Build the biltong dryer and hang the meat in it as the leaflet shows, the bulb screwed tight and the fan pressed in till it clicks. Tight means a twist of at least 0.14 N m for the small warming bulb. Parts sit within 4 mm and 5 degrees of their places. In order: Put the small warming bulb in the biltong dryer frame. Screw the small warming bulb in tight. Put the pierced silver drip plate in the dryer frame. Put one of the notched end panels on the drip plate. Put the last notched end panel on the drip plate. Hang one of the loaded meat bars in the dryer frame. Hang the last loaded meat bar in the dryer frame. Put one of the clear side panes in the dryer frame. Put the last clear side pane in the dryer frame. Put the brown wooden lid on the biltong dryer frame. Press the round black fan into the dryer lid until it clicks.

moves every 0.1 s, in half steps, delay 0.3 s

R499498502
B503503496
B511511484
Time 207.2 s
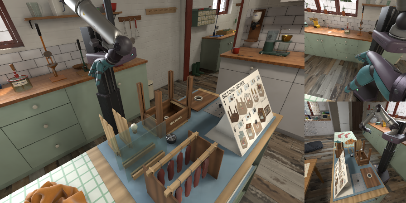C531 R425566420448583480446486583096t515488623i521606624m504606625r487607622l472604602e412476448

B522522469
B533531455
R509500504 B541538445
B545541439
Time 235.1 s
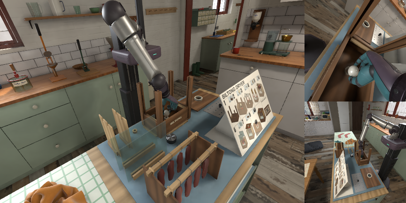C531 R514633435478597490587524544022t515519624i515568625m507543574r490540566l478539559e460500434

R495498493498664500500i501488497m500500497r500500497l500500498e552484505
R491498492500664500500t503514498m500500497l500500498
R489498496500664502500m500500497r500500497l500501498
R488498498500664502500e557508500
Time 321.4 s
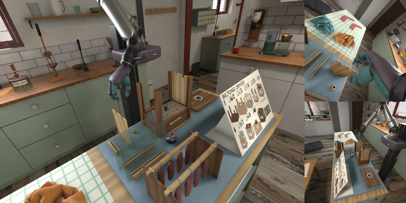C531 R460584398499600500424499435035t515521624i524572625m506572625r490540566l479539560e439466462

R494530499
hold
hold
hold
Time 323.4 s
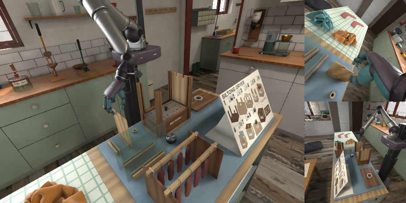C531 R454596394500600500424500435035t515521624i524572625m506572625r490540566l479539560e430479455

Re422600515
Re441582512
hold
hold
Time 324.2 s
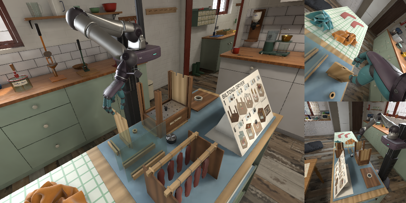C531 R454596394500600500424500435035t515521624i524572625m506572625r490540566l479539560e409502458

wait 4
R502516502t500505500i500495500m500496500
R504532503
R504548503i500494500m500496500
R504552503t500504500i500494500m500496500e503536484
R501546504t500504500i500494500m500496500e500536488
R501536504500500500500t500504500i500494500m500496500
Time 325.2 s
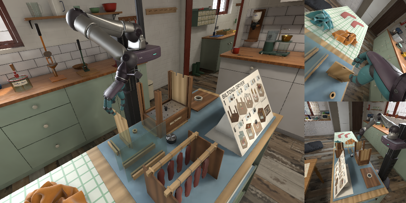C531 R454598394500600500424500435029t515525624i524568626m506569625r490540566l479539560e409503457

Rt500504500i500494500m500496500
R500510502t500504500i500494500m500496500
Rt500504500i500494500m500496500
Rt500504500i500494500m500496500
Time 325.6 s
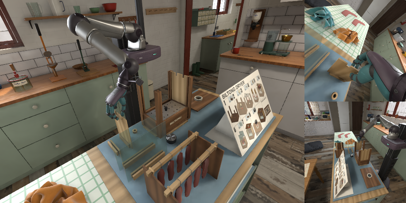C531 R454605394500600500424500435020t515529624i524562626m506565625r490540566l479539560e410509455

Rt500504500i500494499m500496500
Rt500504500m500496500
Rt499500500i499498500m500495500
Ri499499500m500495500
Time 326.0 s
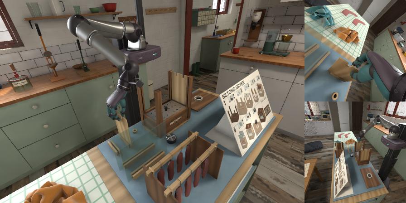C531 R454607394500600500424500435008t515534624i524555626m506560625r490540566l479539560e410510455

Rm500495500
Rt501510497i499494498m500498498l500500499
R502496502t503528489i497487494m499491494r500500497l501500498
R502484502t506541478i494480490m499485489l501500497
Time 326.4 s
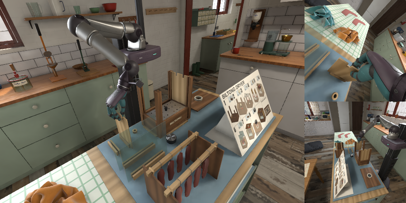C531 R454607394500600500424500435004t515534625i524553626m506554625r490540566l479539560e410510455

R500470502t506542475i493478488m499482488r500500497
R500450502i492477488m499482489r500500497l501500497
R500438502r500500497
R499438504r500500497l501500498
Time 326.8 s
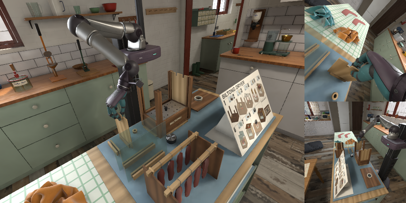C531 R454607394500600500424500435000t515538624i525551626m505552624r490540564l479539558e410509455

R502446502t506540476i493476487r500500497l500500498e495468517
R500464502e496484511
Rr500501497l500501498
hold
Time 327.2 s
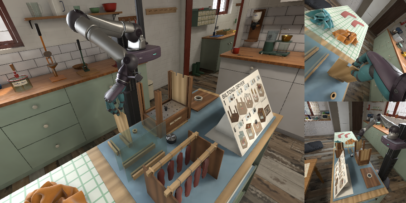C531 R454599394500600500424500435000t515539623i524551626m506552624r490540561l480539555e410503457

hold
Rr499501498l500501499
hold
R501496504
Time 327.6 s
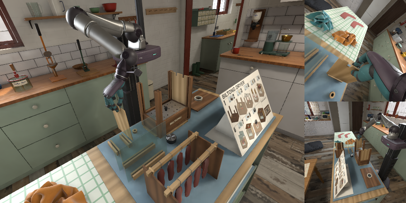C531 R454595394500600500424500435000t515539623i524552626m506552624r490541558l479540553e409501458

R501484504r500502499l500501499
R501466504
R501440504498502500500
R503416505496502499500e497452528
R507390507e500440536
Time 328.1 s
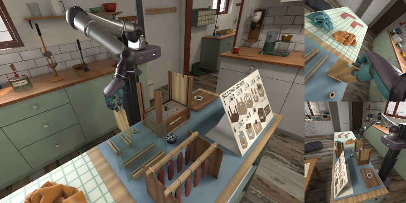C531 R454594394500600500424500435000t515539623i524552626m506552624r490542556l478541551e409501458

R508370510496500501500e501432543
R514360513496500501500e506426546
R521356518494502501500e510424548
R530358524494502499500e516428545
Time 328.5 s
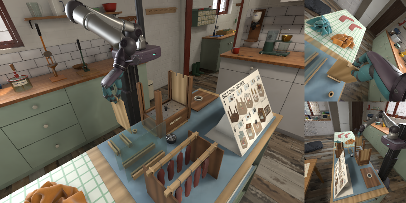C531 R454583394500600499424499435000t515539623i524552626m506552624r490543556l478542551e409494462

R540360529494502499500e521430544
R550366537e526434539
R562374543496500501500e533438532
R574386553496500501500
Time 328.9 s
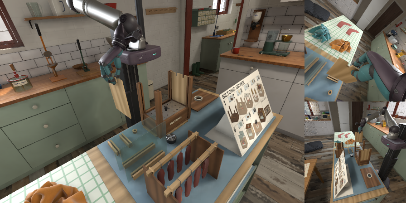C531 R457561395500600496423497436000t515539623i524552626m506552624r490543556l478542551e410483469

R585398559494502501500
R596412567
R603430571496502499500
R600460568496502499500
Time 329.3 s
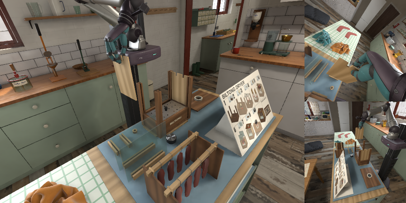C531 R467539402500600492423495437000t515539623i524552626m506552624r490543556l478542551e415473475

R587490562
R559514545498500500500
R534526526498500500500
R514524513
